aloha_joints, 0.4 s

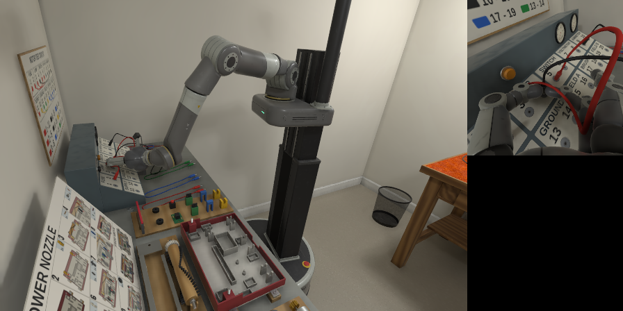R joints -34 74 -17 91 88 -60 114, 773 32 122, 77 -56 -31, -63 -72 -29, 3, tips 0 -16 159, 30 94 176, 0 10 161, -30 94 176. Torso joints 920. Base. Camera 566 1036 609, -26 -87 -43, -96 26 6
[-0.593, 1.284, -0.292, 1.591, 1.541, -1.048, 1.982, 0.02, 0.000, -0.016, 0.159, 0.030, 0.094, 0.176, 0.000, 0.010, 0.161, -0.030, 0.094, 0.176, 0.920, 0.000, 0.000, 0.000]

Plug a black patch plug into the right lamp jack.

[-0.593, 1.293, -0.291, 1.583, 1.545, -1.050, 1.980, 0.00, 0.000, 0.003, 0.146, 0.030, 0.094, 0.177, 0.000, -0.019, 0.140, -0.030, 0.095, 0.176, 0.920, 0.000, 0.000, 0.000]
